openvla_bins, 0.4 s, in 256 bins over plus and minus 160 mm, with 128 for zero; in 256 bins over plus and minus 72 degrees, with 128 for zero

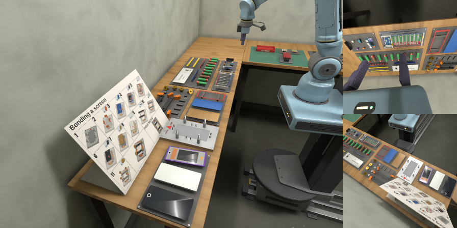R 410 -412 1138, 3 80 60, -22 59 -78, 72. Base. Camera 619, -3 -80 -60

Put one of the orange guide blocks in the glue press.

128 128 128 128 128 128 255 159 123 134
